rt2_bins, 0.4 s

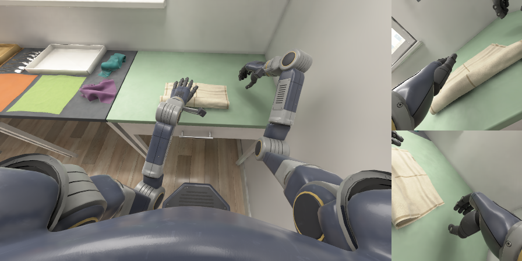R 636 -211 893, 15 10 -98, 87 46 18, 39, tips 15 20 124, 21 74 125, 4 74 125, -12 75 122, -28 77 110. L 529 66 855, 40 -5 -92, -91 8 -40, 28, tips 55 -104 74, 27 -141 100, 4 -154 102, -17 -145 97, -40 -122 85. Base. Head 3 60. Camera 100 3 1334, 49 3 -87, 5 -100 0

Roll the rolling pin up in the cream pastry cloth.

0 136 107 113 124 128 144 151 128 128 128 128 128 128 128 128 128 128 128 128 128 128 128 110 109 110 128 115 137 179 128 128 128 128 128 128 128 128 128 128 128 128 128 128 128 128 128 128 128 128
